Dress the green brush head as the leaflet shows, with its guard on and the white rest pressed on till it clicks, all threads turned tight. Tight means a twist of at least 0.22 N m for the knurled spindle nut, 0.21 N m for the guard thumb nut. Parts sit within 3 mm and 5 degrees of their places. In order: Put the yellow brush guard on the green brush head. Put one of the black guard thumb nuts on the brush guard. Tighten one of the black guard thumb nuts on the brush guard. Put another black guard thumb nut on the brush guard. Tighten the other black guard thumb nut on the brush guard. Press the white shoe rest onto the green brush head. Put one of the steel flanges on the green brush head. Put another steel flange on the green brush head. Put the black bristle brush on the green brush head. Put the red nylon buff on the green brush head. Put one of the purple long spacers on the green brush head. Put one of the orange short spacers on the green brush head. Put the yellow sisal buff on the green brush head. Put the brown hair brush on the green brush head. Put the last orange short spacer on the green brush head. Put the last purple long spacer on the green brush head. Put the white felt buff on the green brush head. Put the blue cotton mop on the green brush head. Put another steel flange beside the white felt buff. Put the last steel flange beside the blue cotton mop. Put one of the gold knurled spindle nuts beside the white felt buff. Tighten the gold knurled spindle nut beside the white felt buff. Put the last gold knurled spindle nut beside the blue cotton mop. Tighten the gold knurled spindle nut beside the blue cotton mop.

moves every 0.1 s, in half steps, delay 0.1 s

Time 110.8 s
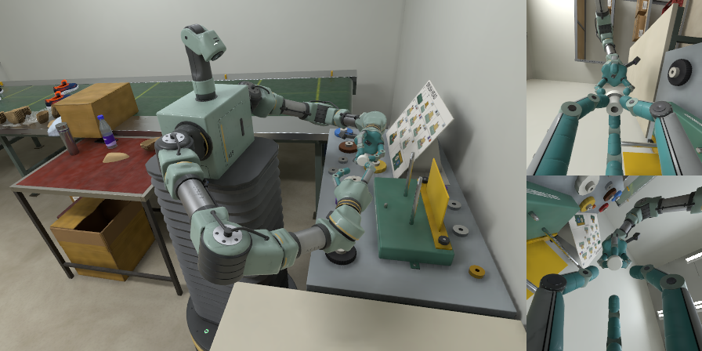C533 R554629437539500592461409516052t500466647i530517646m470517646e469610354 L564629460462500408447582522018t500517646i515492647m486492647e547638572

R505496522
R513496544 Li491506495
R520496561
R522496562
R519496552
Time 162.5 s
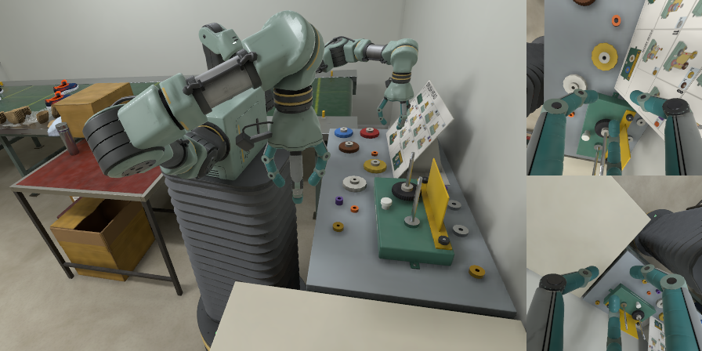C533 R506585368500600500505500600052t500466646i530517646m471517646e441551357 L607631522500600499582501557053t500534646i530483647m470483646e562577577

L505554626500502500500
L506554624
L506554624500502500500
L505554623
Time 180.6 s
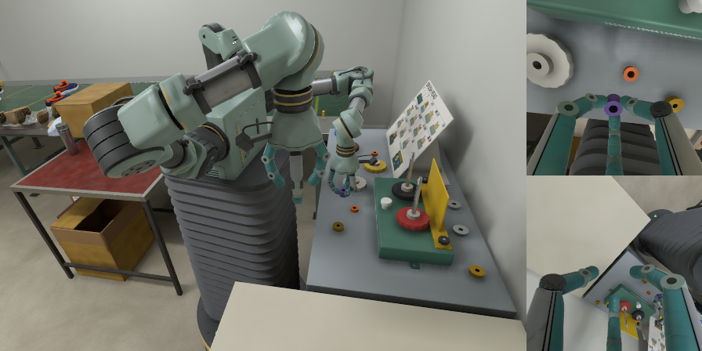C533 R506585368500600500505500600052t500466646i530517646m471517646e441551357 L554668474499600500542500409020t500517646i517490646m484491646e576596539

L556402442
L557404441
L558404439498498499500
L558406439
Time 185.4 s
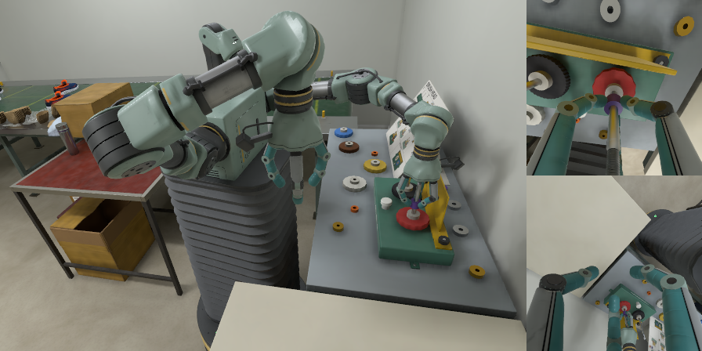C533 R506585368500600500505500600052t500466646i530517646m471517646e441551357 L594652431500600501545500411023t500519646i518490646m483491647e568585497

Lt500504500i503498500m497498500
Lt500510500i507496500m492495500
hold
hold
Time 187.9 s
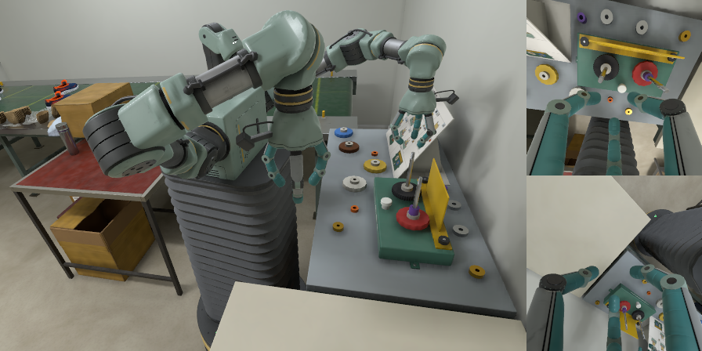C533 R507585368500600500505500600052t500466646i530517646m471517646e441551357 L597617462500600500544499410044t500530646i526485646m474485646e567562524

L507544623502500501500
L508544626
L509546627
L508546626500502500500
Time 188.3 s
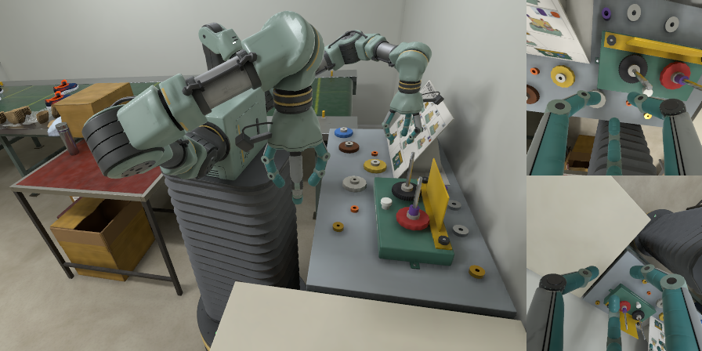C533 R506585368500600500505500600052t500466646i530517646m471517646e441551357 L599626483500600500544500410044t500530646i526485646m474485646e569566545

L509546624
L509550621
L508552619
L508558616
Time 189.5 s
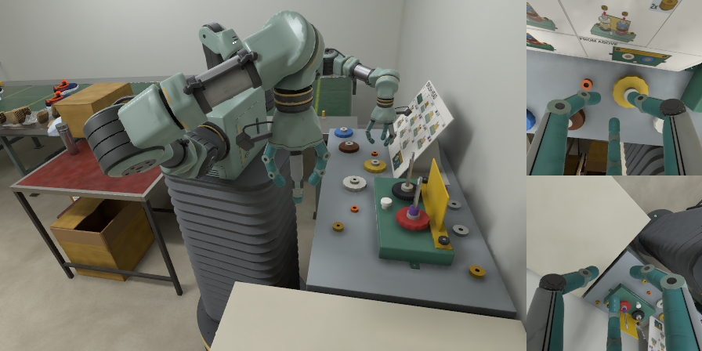C533 R506585368500600500505500600052t500466646i530517646m471517646e441551357 L603661543499600500542500409044t500530646i526485646m474485646e555589591

L504568576
L503550557
L499532538
L501516521
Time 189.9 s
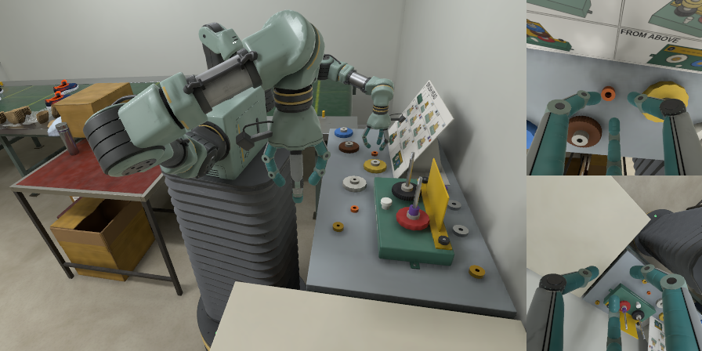C533 R507585368500600500505500600052t500466646i530517646m471517646e441551357 L604673556499600500542500409044t500530646i526485646m474485646e550595597

L498508512
L499502504
hold
hold
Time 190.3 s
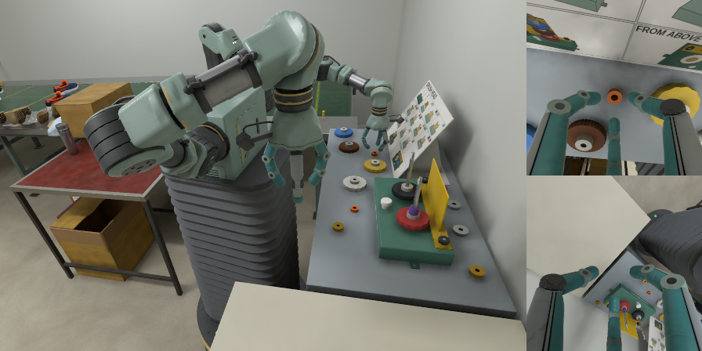C533 R507585368500600500505500600052t500466646i530517646m471517646e441551357 L605675558500600500542500409044t500530646i526485646m474485646e549596598

hold
L497496500
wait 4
L497496497
hold
hold
L498498499
hold
hold
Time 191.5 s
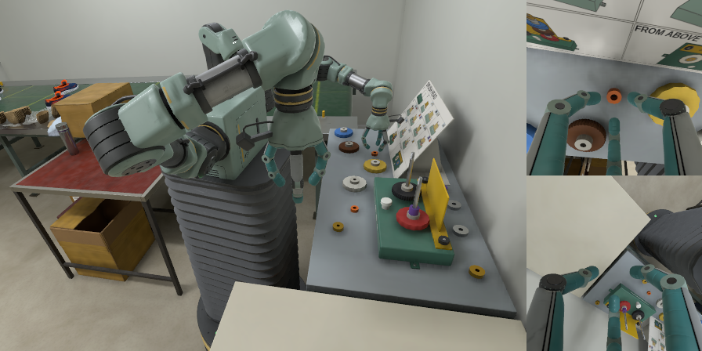C533 R506585368500600500505500600052t500466646i530517646m471517646e441551357 L604675558500600500542500409044t500530646i526485646m474485646e549596598

L497512500
L497526500498502499500
L496534502
L497532500t500497500i497502500m503502500
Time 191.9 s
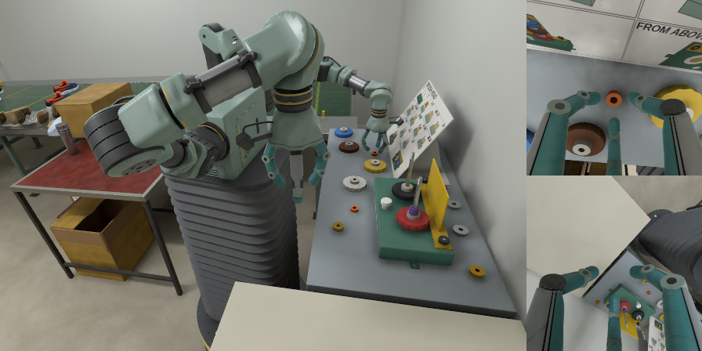C533 R506585368500600500505500600052t500466646i530517646m471517646e441551357 L604678558500600500542500409044t500530646i526485646m474485646e550597598

L497522500t500489500i490506500m510506500
L497514500t500489500m510506500
L497506500t500497500i498501500m502501500
Lt500496499i495504498m506503498
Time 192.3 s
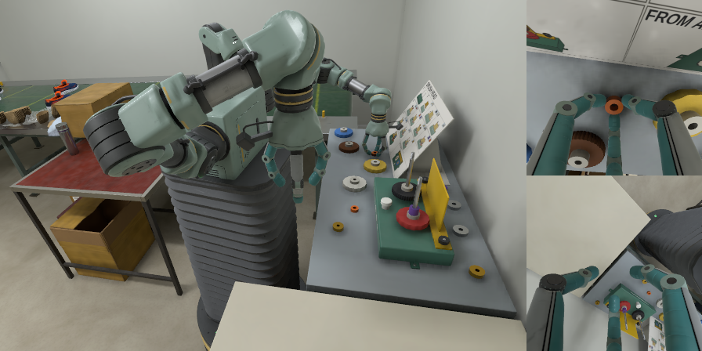C533 R507585368500600500505500600052t500466646i530517646m471517646e441551357 L604682558500600500541500409025t500520646i518489647m482490647e550599597

Lt500493497i491506495m510505495
Lt500491497i488507495m512507495
Li490505496
Lm509506496
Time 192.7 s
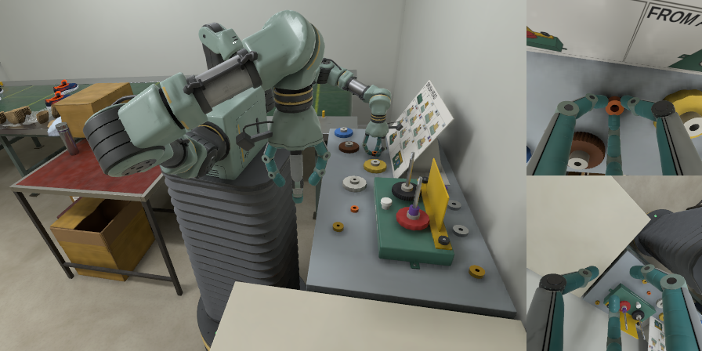C533 R506585368500600500505500600052t500466646i530517646m471517646e441551357 L604682558500600500541500409021t500519646i516491645m484491646e550599597

hold
L497492497
L497472495
L497448487
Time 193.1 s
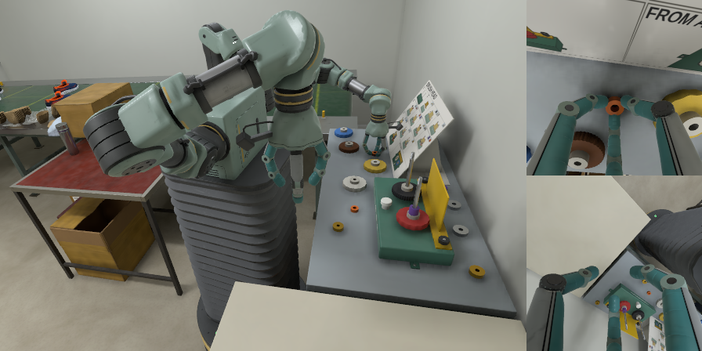C533 R507585368500600500505500600052t500466646i530517646m471517646e441551357 L604682558500600500541500409021t500519646i516491646m484491646e550599597

L497426463500498500500
L497412435
L495408408
L494408397
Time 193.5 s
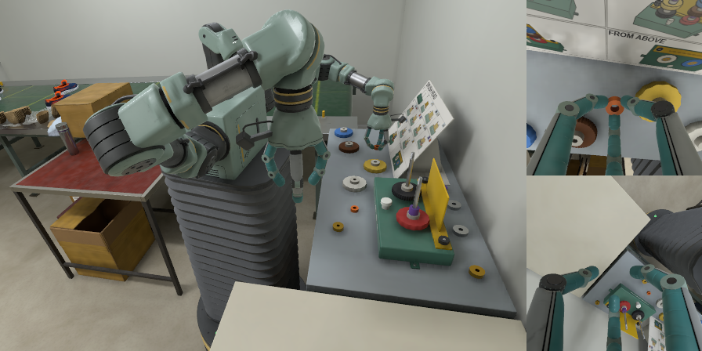C533 R506585368500600500505500600052t500466646i530517646m471517646e441551357 L604669550500600499542499409021t500519646i516491646m484491646e551595596

L494412391502498501500
L494414391e543450432
L495416390500498500500e542446423
L495416390
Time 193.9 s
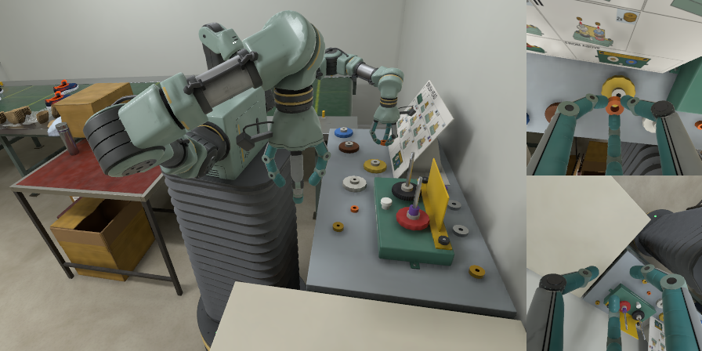C533 R507585368500600500505500600052t500466646i530517646m471517646e441551357 L604654531500600500543500410021t500519646i516491646m484491646e558588587

L494416391500498500500
L495416390
L495416390
L495418390500498500500
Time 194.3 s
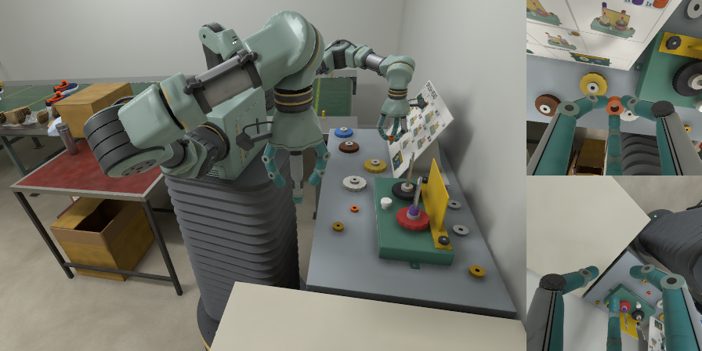C533 R506585368500600500505500600052t500466646i530517646m471517646e441551357 L604640512500600500544500410021t500519646i516491646m484491646e564578573

L494416391
L495418390
L493428386
L494442381498498499500
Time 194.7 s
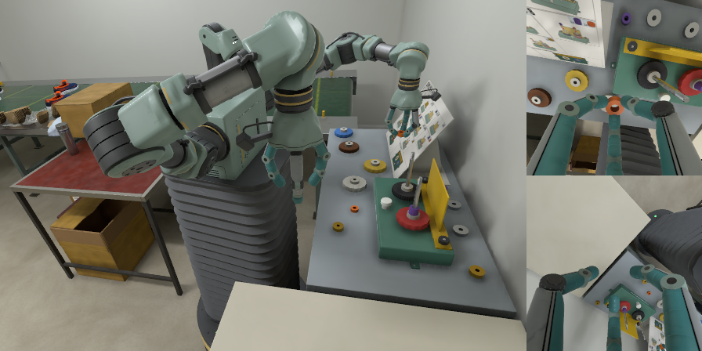C533 R506585368500600500505500600052t500466646i530517646m471517646e441551357 L603626492500600501545500411021t500519646i516491646m484491646e568569555

L493468383i492506496
L495490392
L497506419
L498510446
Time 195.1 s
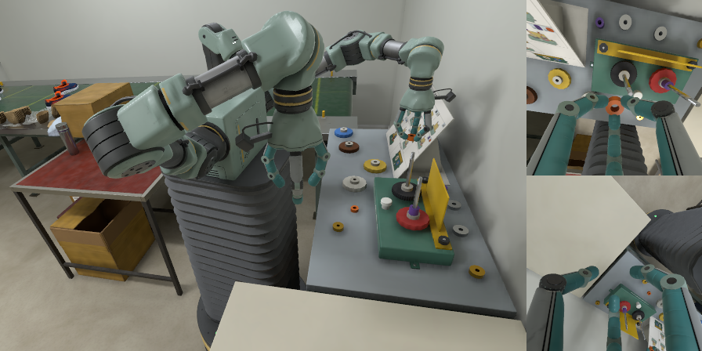C533 R506585368500600500505500600052t500466646i530517646m471517646e441551357 L603621471500600500545500411021t500519646i516491646m484491646e569565536

L497508472
L497504487
L498500496
hold
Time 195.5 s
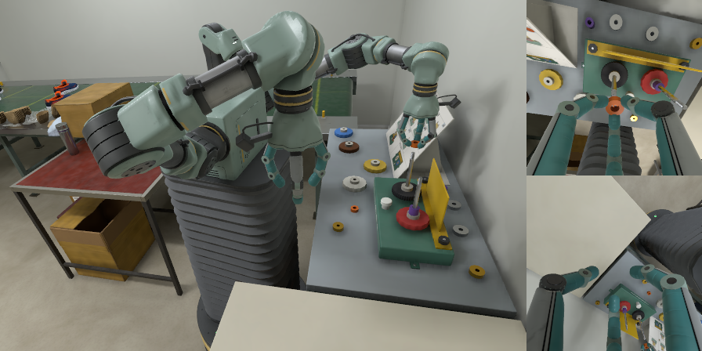C533 R506585368500600500505500600052t500466646i530517646m471517646e441551357 L603622465500600500545500411021t500519646i516491646m484491646e570566528

hold
hold
hold
hold
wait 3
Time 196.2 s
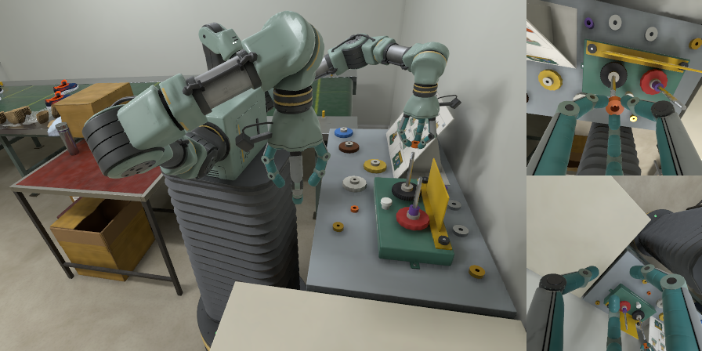C533 R506585368500600500505500600052t500466646i530517646m471517646e441551357 L603622465501600500545500411021t500519646i516491646m484491646e570566528

L498498506
hold
hold
L499498504
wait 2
Lt500492496i491504496m508506496
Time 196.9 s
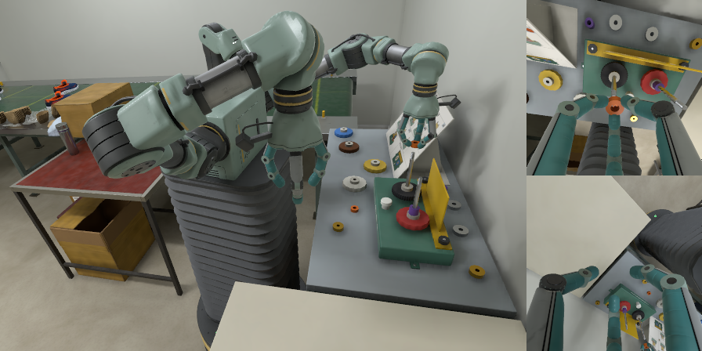C533 R506585368500600500505500600052t500466646i530517646m471517646e441551357 L603622465501600500545500411021t500519646i516491646m484491646e570566528

hold
hold
L496502505
L496508505500498503500
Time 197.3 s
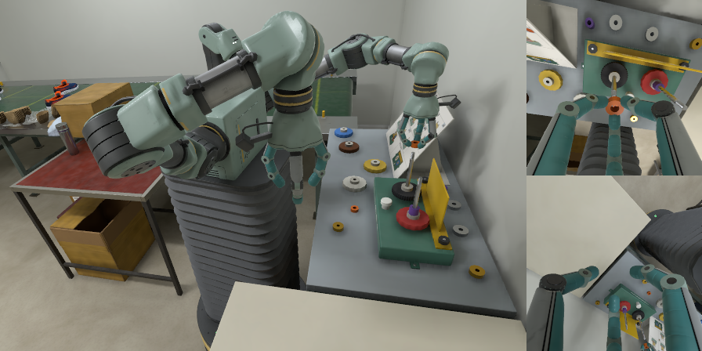C533 R506585368500600500505500600052t500466646i530517646m471517646e441551357 L603622465501600500545500411021t500519646i516491646m484491646e570566528

L498520506
L498530506
L497536503500500500500
L497536503
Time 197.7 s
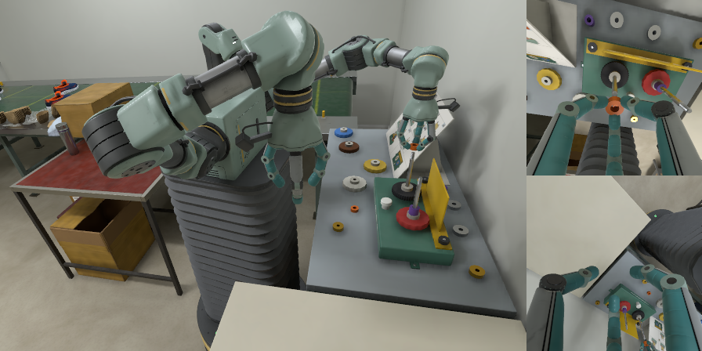C533 R506585368500600500505500600052t500466646i530517646m471517646e441551357 L603626466499600500546501411021t500519646i516491646m484491646e570568529

L497538503
L497546503
L497568503
L499588504
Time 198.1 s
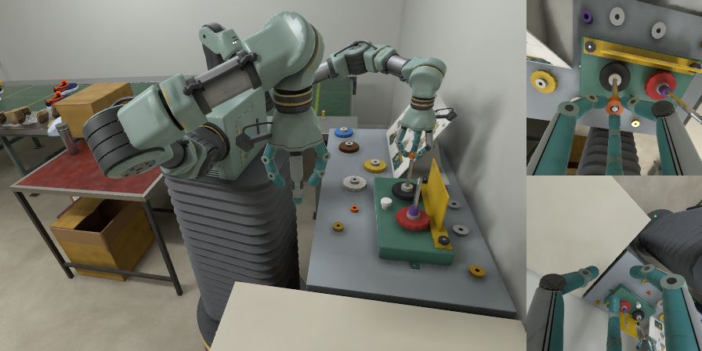C533 R506585368500600500505500600052t500466646i530517646m471517646e441551357 L602633466499600500546501411021t500519646i516490646m484491646e572573530

L497592503
L497576503t500494498i494504497m507505497
L497550503t500498499i498502499m502502499
L497528503t500501500i501500500m499500500
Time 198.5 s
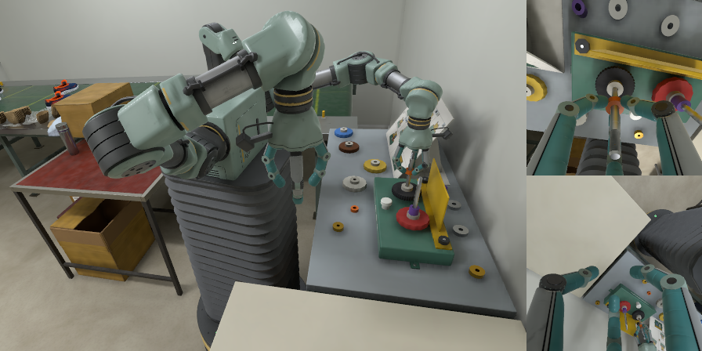C533 R506585368500600500505500600052t500466646i530517646m471517646e441551357 L603648466499600500546501411021t500519646i516491646m484491646e574582530

L497512503t500502500i502499500m498499500
Lt500503500i503498500m497498500
Lt500504500i503497500m496498500
Lt500508500i507496500m492495500
